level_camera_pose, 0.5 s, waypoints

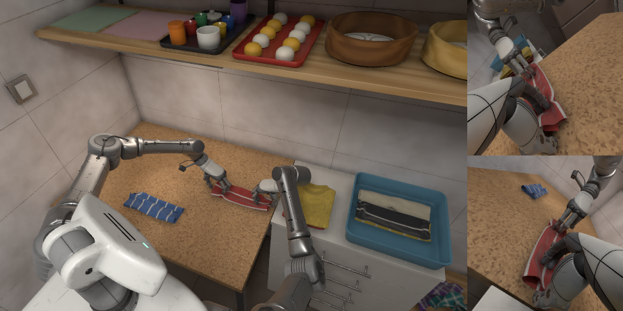R 80 990 730, -3 100 2, -91 -3 41, 50, tips 13 18 134, 26 84 135, 7 84 135, -11 43 71. L -127 990 819, 3 100 -1, -91 3 41, 51, tips 13 -17 133, 26 -84 135, 7 -84 135, -11 -43 72. Base. Camera 1806, -4 69 72, 100 5 0
R520747433497600502409497541050t500500500i500500500m500500500r500500500 L468748455503600499409503541051t500500500i500500500m500500500r500500500 B500500500

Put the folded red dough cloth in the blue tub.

R519748433495600502409495541035t501510499i500492500m500492499r500501499 L469749454505600498409505541026t502487501i500511500m500510501
